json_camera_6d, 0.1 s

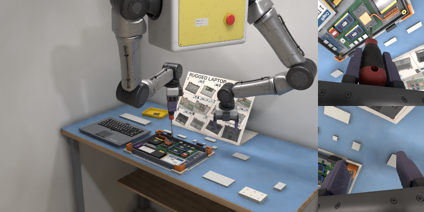R 303 93 1799, 4 86 50, 99 4 -15, 82. L 61 6 1827, 1 94 34, -1 -34 94, 31. Base. Camera 829, -1 -94 -34
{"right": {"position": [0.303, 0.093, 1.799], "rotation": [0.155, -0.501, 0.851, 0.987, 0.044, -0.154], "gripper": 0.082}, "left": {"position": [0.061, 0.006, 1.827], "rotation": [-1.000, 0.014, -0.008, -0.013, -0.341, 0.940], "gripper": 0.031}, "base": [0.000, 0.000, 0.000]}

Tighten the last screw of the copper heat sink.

{"right": {"position": [0.303, 0.093, 1.799], "rotation": [0.155, -0.501, 0.851, 0.987, 0.045, -0.154], "gripper": 0.082}, "left": {"position": [0.061, 0.007, 1.828], "rotation": [-0.998, 0.026, -0.052, -0.057, -0.342, 0.938], "gripper": 0.022}, "base": [0.000, 0.000, 0.000]}
